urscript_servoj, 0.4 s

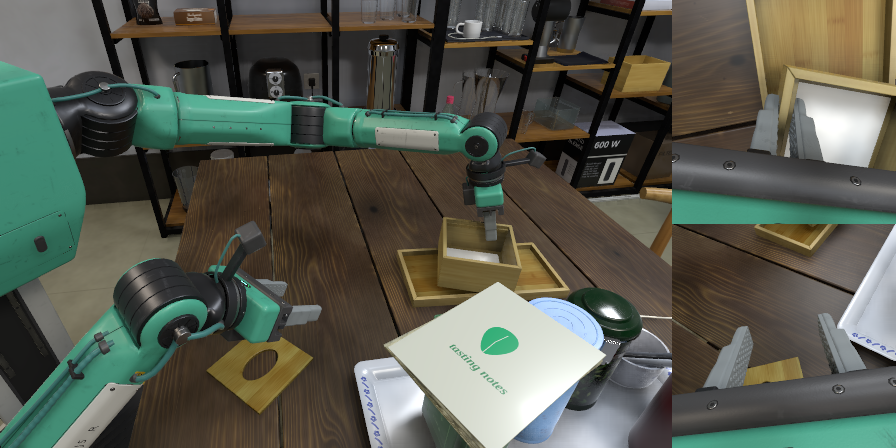R joints 45 -4 -50 102 52 -75 169, 500 239 149, 10 81 -57, 99 -12 1, 60. L joints 54 65 -41 68 66 -84 19, 640 681 71, 23 10 -97, 41 -91 1, 11. Torso joints 513. Camera 799 -69 573, -49 66 -57, 81 59 0
servoj([0.7888, -0.0662, -0.8705, 1.7728, 0.9091, -1.3008, 2.9466]) # right
rq_move(116) # right
servoj([0.9394, 1.1383, -0.7188, 1.1849, 1.1563, -1.4653, 0.3373]) # left
rq_move(230) # left
set_torso([0.513])

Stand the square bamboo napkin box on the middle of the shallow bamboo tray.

servoj([0.7298, -0.0805, -0.7920, 1.8180, 0.8891, -1.3874, 2.8997]) # right
servoj([0.9628, 1.1150, -0.7238, 1.1344, 1.1370, -1.4593, 0.3098]) # left
rq_move(255) # left
